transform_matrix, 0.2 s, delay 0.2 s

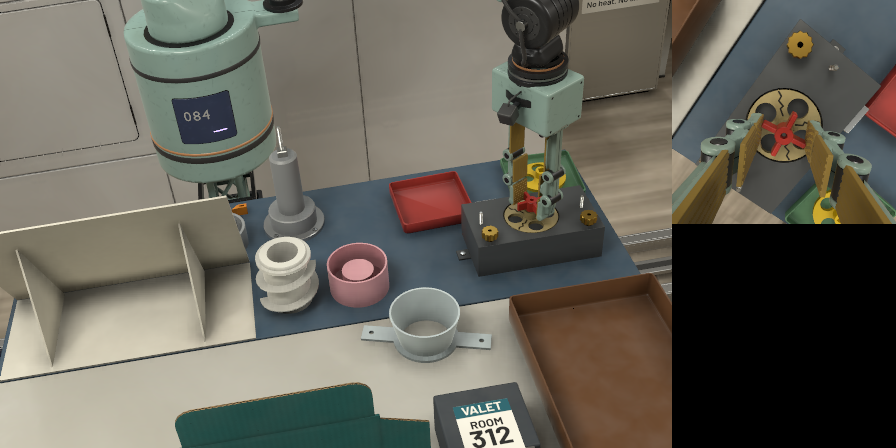R 677 562 107, 0 0 -100, -87 -49 0, 49. Camera 1817 169 1037, -78 4 -63, 13 99 -10
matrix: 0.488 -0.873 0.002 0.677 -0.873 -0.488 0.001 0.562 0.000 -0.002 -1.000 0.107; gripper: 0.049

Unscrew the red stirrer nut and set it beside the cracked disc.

matrix: 0.800 -0.600 0.001 0.676 -0.600 -0.800 0.002 0.561 -0.001 -0.002 -1.000 0.107; gripper: 0.039
